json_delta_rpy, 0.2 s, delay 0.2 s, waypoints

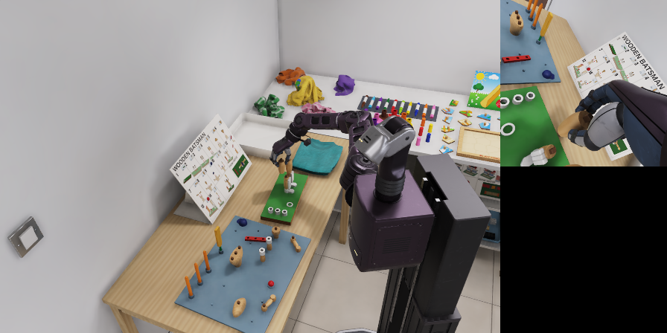R 239 -625 199, 1 1 -100, 99 10 1, 22, tips 14 22 104, 20 57 105, 5 57 105, -9 36 47, -18 35 43. Base. Camera 392 758 1335, -1 -77 -63, -99 8 -8

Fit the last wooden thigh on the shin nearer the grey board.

{"arm": {"position": {"x": -15.5, "y": -27.6, "z": -4.8}, "rotation": {"roll": -0.1, "pitch": 0.1, "yaw": 0.2}, "grip": 0.09, "thumb": {"thumb_x": 1.8, "thumb_y": 17.1, "thumb_z": -5.1}, "index": {"index_x": -2.0, "index_y": -10.0, "index_z": -3.0}, "middle": {"middle_x": 0.0, "middle_y": -8.0, "middle_z": -2.0}, "ring": {"ring_x": -0.1, "ring_y": 0.2, "ring_z": -0.2}, "little": {"little_x": 0.7, "little_y": -1.0, "little_z": 1.2}}, "base": {"forward": 0.2, "left": 0.3, "turn_left": 0.0}}
